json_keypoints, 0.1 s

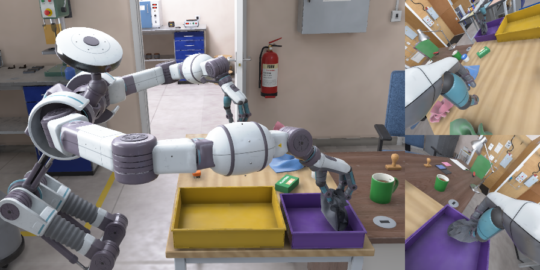R 991 -414 117, 14 2 -99, 99 9 14, 8, tips 15 44 153, 29 70 153, 6 75 154. L 721 159 166, 0 0 -100, -76 64 0, 24, tips 22 -36 153, 30 -80 155, 6 -80 155. Base. Camera 621 -1490 757, -3 93 -37, 100 2 -3
{"right": {"points": [973.7, -416.1, 235.4, 977.2, -415.1, 114.6, 1004.5, -412.5, 118.6], "thumb": [15.1, 44.1, 152.6], "index": [28.8, 69.6, 153.4], "middle": [6.0, 74.8, 154.2]}, "left": {"points": [720.8, 158.9, 286.2, 703.8, 173.5, 166.2, 737.6, 145.1, 166.1], "thumb": [21.6, -35.9, 153.1], "index": [29.6, -80.4, 154.9], "middle": [5.7, -80.5, 154.5]}, "base": [0.0, 0.0, 0.000]}

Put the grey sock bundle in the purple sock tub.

{"right": {"points": [972.7, -416.5, 229.4, 980.0, -415.2, 109.2, 999.7, -413.5, 112.1], "thumb": [24.3, 71.3, 142.5], "index": [28.8, 54.5, 147.2], "middle": [6.5, 65.7, 150.9]}, "left": {"points": [720.8, 158.8, 286.2, 703.7, 173.6, 166.3, 737.7, 144.9, 166.1], "thumb": [21.7, -35.6, 153.2], "index": [29.6, -80.4, 155.0], "middle": [5.7, -81.3, 154.9]}}
